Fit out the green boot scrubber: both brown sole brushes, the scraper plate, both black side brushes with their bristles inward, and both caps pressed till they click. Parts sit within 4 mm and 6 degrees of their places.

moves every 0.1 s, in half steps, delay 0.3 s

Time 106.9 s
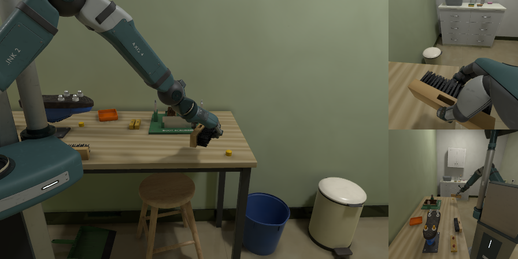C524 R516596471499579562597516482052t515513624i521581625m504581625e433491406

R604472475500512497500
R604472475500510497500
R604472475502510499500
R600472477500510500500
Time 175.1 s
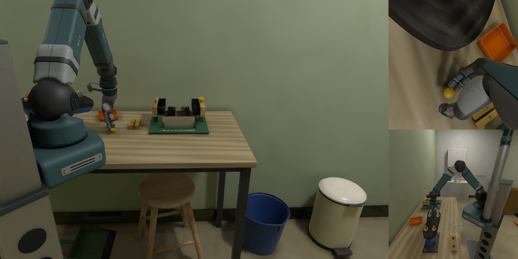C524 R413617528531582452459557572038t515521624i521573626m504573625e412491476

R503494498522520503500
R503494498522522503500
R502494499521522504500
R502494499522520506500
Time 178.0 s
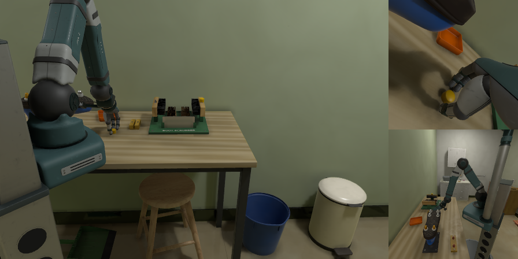C524 R413623528500600500505500600038t515521624i521573626m504573625e414487471

Rt500504500i500494500m500495500
Rt500504500i500494500m500495500
Rt500504500i500494500m500495500
Rt500499500i500499500m500495500
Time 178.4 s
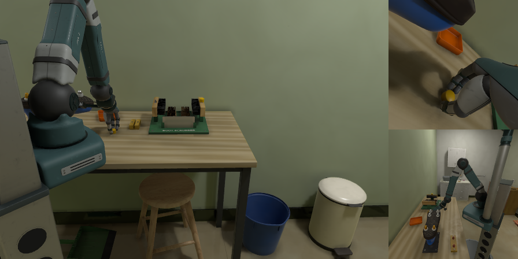C524 R413623528500600500505500600025t515526624i521566626m504567625e414487471

Rm500495500
Rt500504499i500495498m500500499
Rt501510498i499493498m500500499
hold
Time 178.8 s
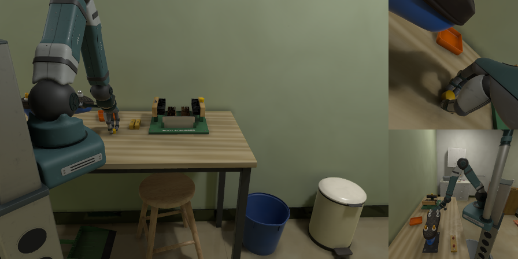C524 R413623528500600500505500600019t515528625i521562626m504561626e414487471

Rm500498500
Ri500493498m500498499
hold
Rt501509498
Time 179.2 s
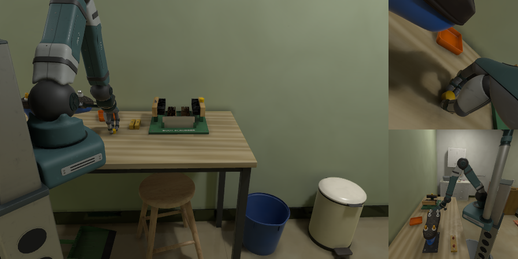C524 R413623528500600500505500600017t515528624i521560626m504561625e414487471

hold
R500498500i499493498
R500484500t501510498
R503464500
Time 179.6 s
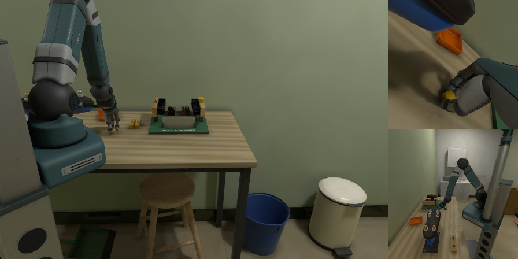C524 R413623528500600500505500600017t515528624i522560626m504561625e414487471

R510444507500502500500
R522432516500506500500t501510497i500492497m501498499
R539426528500508500500
R550424537500512500500
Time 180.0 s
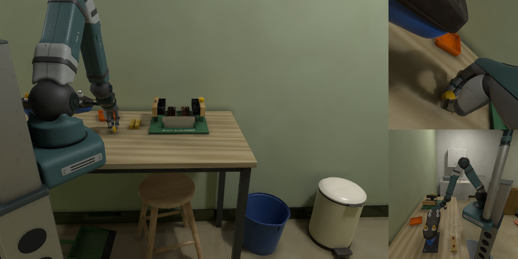C524 R414619528500600500505500600017t515529625i521560626m504561625e414485467

R557428542500512500500t501511497i499492498m500497499
R562432546500512500500
R570444550499514498500
R578458554500514500500
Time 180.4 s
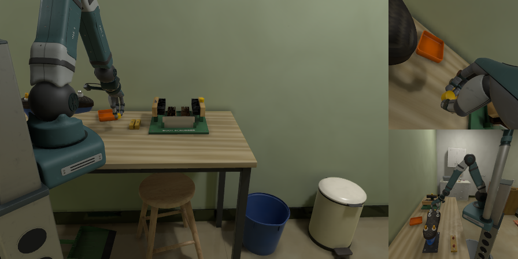C524 R421604534500600500511500599017t515529624i522560625m504561625e416478456

R582474559500514500500
R584486562500514500500
R582496559502512499500
R578500554502510499500
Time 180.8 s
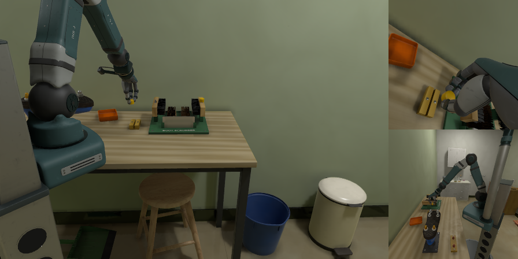C524 R434592544500600499521501598016t515529624i522560626m504561625e419478454

R561500541502508499500
R544500529500506500500
R525498514
hold
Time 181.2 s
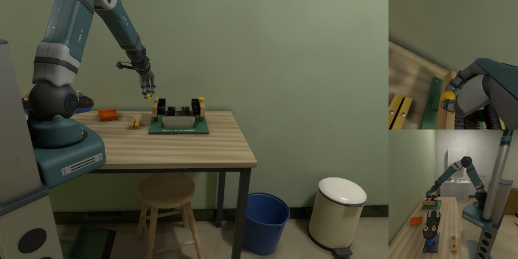C524 R451590557500600499530501596016t515529624i522560626m504561625e425483463

R503500500502500499500
R500500500
Rt502514496i499490496
R500504500501502502500t503518494i499487495m500495498
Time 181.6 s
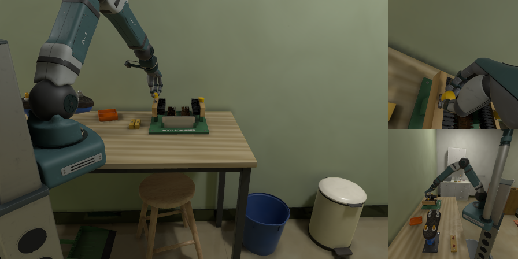C524 R457590561500600499532501595016t515529624i522560626m504561625e428485466

R501510502500506503500t503519494
R503514500498506504500i499487495
R503516500500504503500i498486495
R500518500
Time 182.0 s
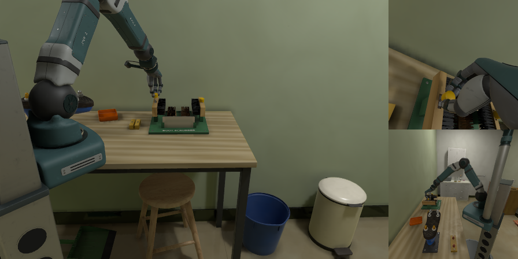C524 R457591561500600499533501594016t515529624i522560626m504561625e428485466

R500518500
R500512500
hold
hold
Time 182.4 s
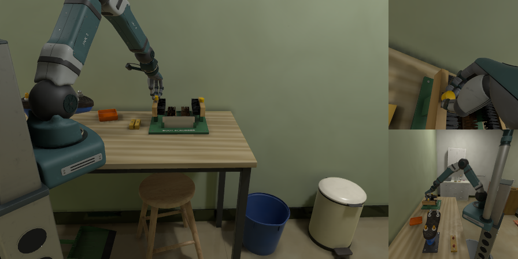C524 R457594561498600499536502593016t515529624i521560626m504561625e429487468

hold
R503502500
R502504499t501514496i500489496m500497499
Rt500505499i500496499m500499500
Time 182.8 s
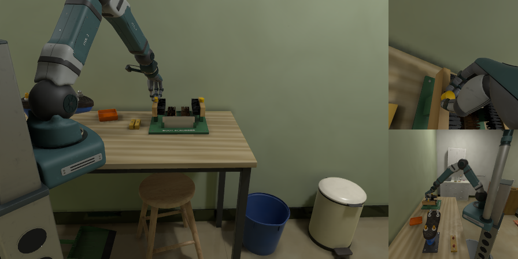C524 R457595561498600499536502593015t516529624i521560626m504560625e429487469

Rt500499500i500501500m500501500
Rt500497500i499503500m500503500
Rt500495500i499505500m500505500
Rt499491500i500513499m500511500
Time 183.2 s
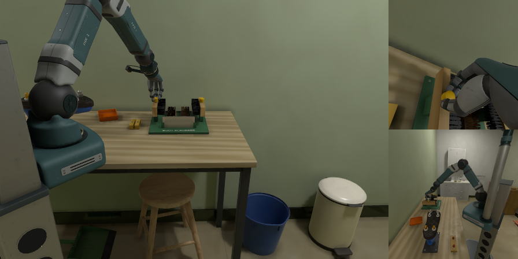C524 R457596561498600499536501593016t516529624i521560626m504560625e429488469

Ri500511499
R500500500t500498500i501506500
Rt500501500
hold
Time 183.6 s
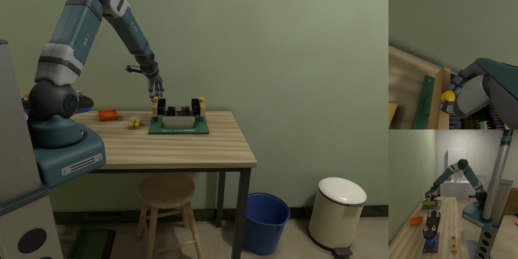C524 R457596561498600499536502593032t515522624i521569625m504569625e429488469

hold
hold
R499488498500498500500
R499476498500496497500
R498472497
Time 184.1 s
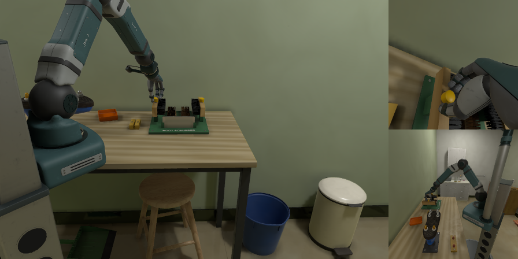C524 R457596561498600499536502593036t515521624i521573626m504573625e429488469

R498476497502498499500
R499486498502498499500
hold
hold
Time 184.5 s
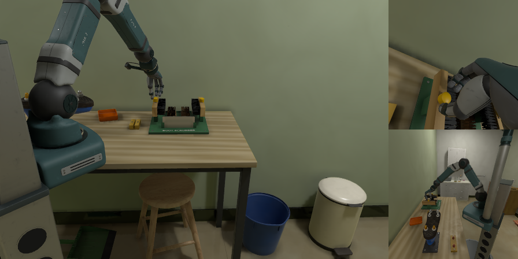C524 R457592561499600500534501594036t515521624i521572626m504573625e428486467

Rt500505500i500494500m500496501
hold
Rt500505500i500493500m500495500
Rt500504500i500494500m500494500
Rt500504500i500494500m500494500
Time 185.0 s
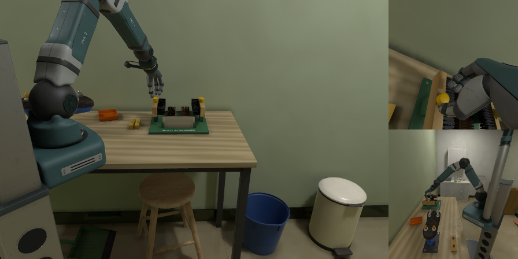C524 R457590561500600500533500594032t515523624i521570626m504571626e428485466

Rt500504500i500493500m500494500
Rt500504500i500493500m500494500
Rt500504500i500493500m500494500
Rt499505500i500493500m500494500
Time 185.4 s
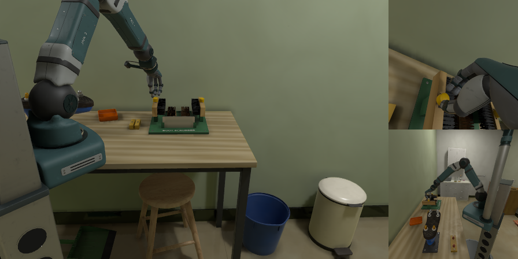C524 R457590561500600500533500594021t516528624i521563626m504565626e428485466

Rt499505500i500494499m500494499
Rt500505500m500494500
Rt500505500m500495500
Rt500505500
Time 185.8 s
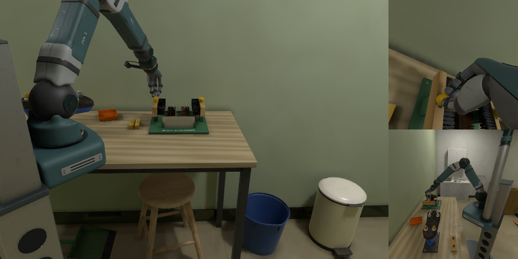C524 R457590561500600500533500594008t515533624i521555626m504557626e428485466

R500508500t500505500
R500518500t500503499i500499500m501499499
R500530500t501509497i499494498m501497498
R500538497t502515494i498489496m500496498
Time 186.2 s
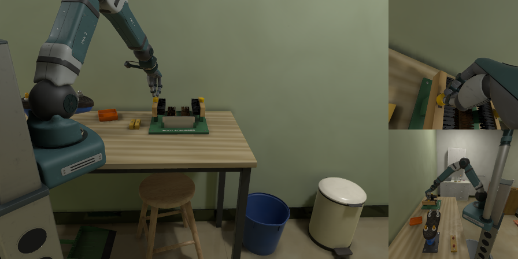C524 R457590561500600500533500594000t515538625i521551625m504551626e428485466

R500548497t502514495i499490496m500496499
R500556497t501508497i499494497m500498500
R502540496t502507498i500495498
R500520497
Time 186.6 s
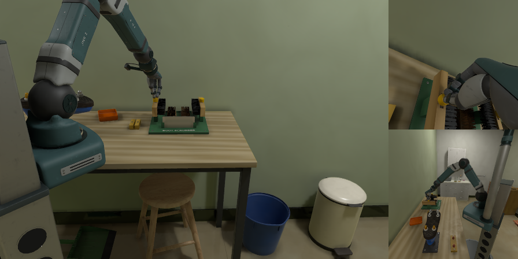C524 R457592561500600502533498594000t515540624i521551626m504548624e428486467

R502502496
R502486496t501507498m500500501
R500484497t500500499i499501500m500506501
Rt500489500i500515501m500516501
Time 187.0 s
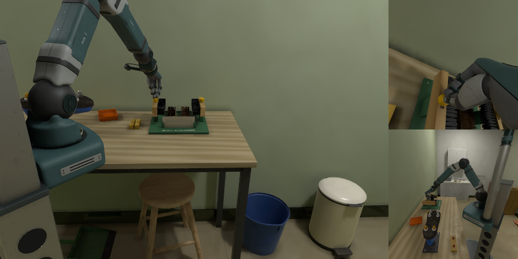C524 R457593561500600501533499594000t515540624i521551625m504547624e428486467

Rt500482501i500520501m500520502
Rt500483501i500518500m500514500
Rm500511499
Ri500504499m500506499
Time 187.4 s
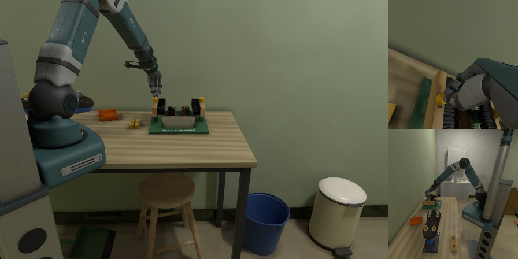C524 R457591561500600500533500594000t515539624i521554626m504554625e428485466

hold
hold
hold
hold
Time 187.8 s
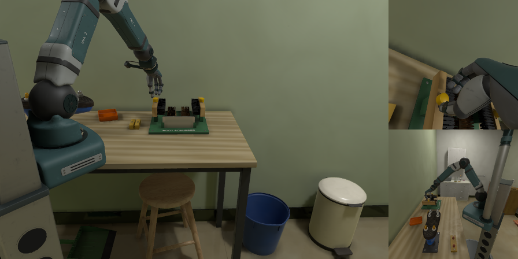C524 R457590561500600500533500594034t515522625i521571626m504571625e428485466

hold
R500510500
R500522500
R501528502
R503524500
R502514499
hold
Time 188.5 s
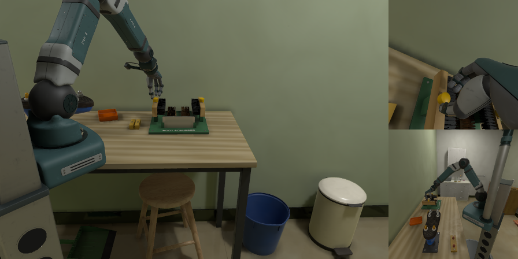C524 R457593561500600500533500594035t515522625i521572625m504572625e428486467

hold
Rt500508499i500496500m500496500
hold
Rt500507500i500496500m500496500
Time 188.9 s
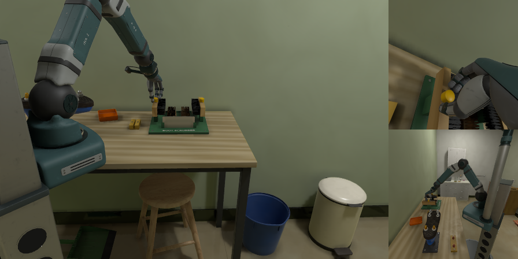C524 R457596561500600500533500594035t515522625i521572625m504572625e429487468

Rt500504500i500496500m500496500
Rt500498500i500496500m500496500
Ri500496500m500496500
Ri500496500m500495500
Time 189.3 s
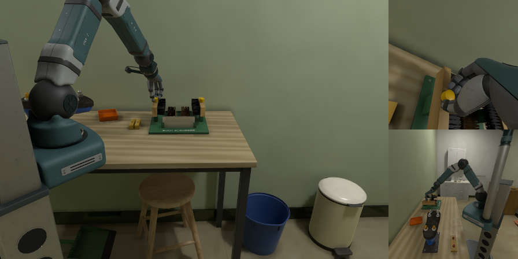C524 R457596561500600500533500594023t515529625i521567625m504567625e429487468

Ri500496500
Ri499500500m500495500
Rt501503500i500498500m500499500
Rt501511498i500493498m500497499
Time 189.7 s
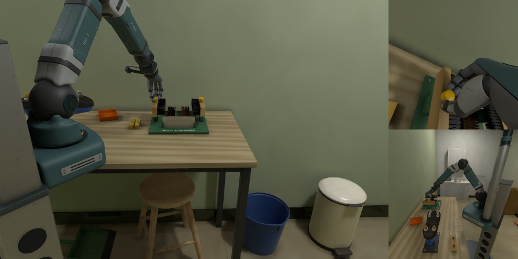C524 R457596561500600500533500594021t515527624i521563625m504562625e429487468

Rt502518495i500488496m500495497
Rt501513497i499491497m500496498
Rt501513496i499490497m500494498
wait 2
R500496500
R500494500
R500494500
Rt501515495i499488496
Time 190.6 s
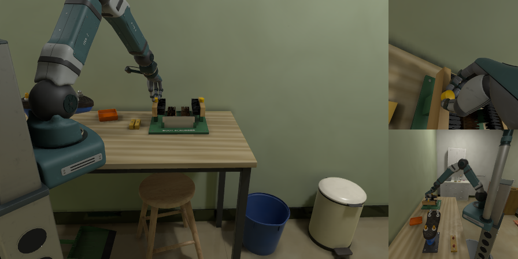C524 R457596561500600500533500594016t515530624i521562625m504561625e428487468

Rt501517495i499487496m501493497
Rt501519494i499486495
Rt501515496i500490497m501494498
Rt500505499i500497499m500498499
Rt500499500i500501500m499501500
Rt500497500i499503500m499503500
Rt500495500i500505500m500505500
Rt500493500i500508500m500509500
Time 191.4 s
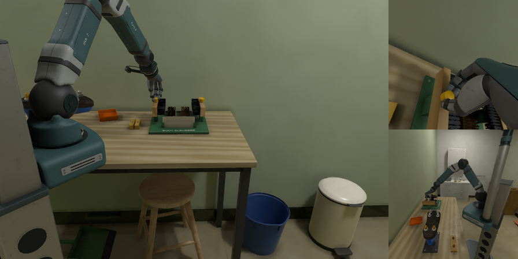C524 R457595561500600500533500594017t515529624i521562626m504561626e428487468

Rt500497500
Rt500499500m500504500
Ri500501500
hold
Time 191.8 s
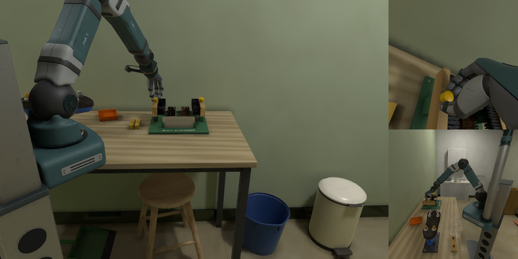C524 R457595561500600500533500594030t515523624i521568626m503568626e428487468

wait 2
R500480500
R500458497499498498500
R497442490
R492438476500500500500t500495500i500505500m501505500
R484448449503502500500t500483500i500517500m501517500
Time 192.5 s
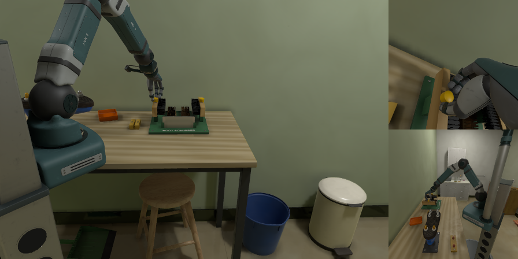C524 R457594561500600500533500594032t515523624i521571626m503570626e428486467

R476458425t500471500i500528500m500528500
R472466413502500499500t501472499i500529498m500526500
R471468412503500498500t500480498i500518498m500520499
R473470415t500490498
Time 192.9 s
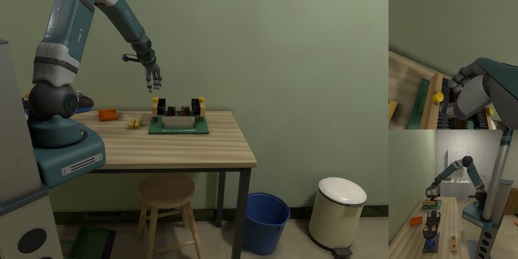C524 R455582556500600501533499594044t515518624i521577626m504577626e425480458

R475470424502500499500
R481478439
R486484455500502500500
R493492478
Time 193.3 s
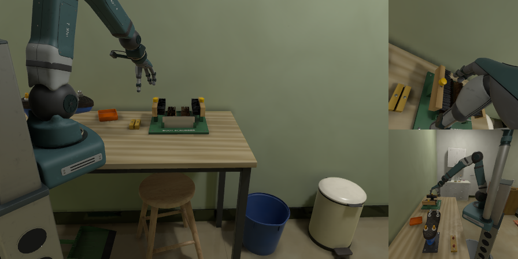C524 R449574535502600504533496594096t515488623i521605624m504606625e417471435

hold
hold
R500500500500500500500
R500500500
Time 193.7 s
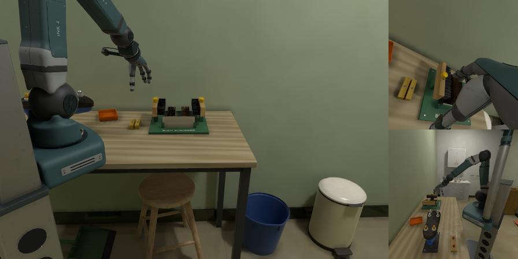C524 R446571527502600505534495594096t515488623i521604625m504606625e415470428

hold
hold
hold
hold
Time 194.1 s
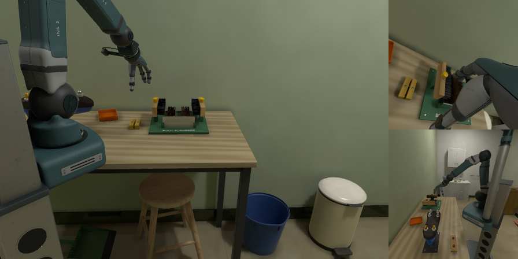C524 R446571527502600504534495594096t515488623i521604625m504606625e415470428

hold
hold
hold
hold
